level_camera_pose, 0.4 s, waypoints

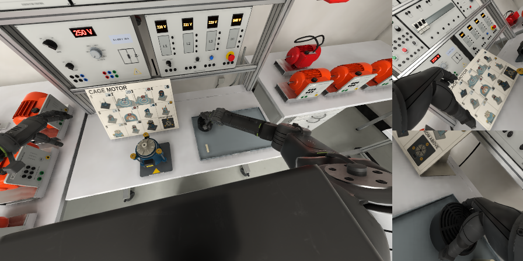R 56 689 453, 0 100 0, -50 0 87, 81, tips 14 -12 101, 18 96 100, 3 94 103, -11 91 101, -23 86 87. L -450 384 225, 10 91 41, -20 42 -88, 81, tips 13 10 103, 18 -89 104, 3 -90 105, -11 -90 102, -24 -88 86. Base. Camera 722, 0 86 50, 100 0 0
R514672363500600500450500587081t500500500i500500500m500500500r500500500l500500500 L388596306510591541480542412081t500500500i500500500m500500500r500500500l500500500 B500500500

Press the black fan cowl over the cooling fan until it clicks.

R510662361500600500446500584079t498517503i499490503m500489502r501496501l500502498
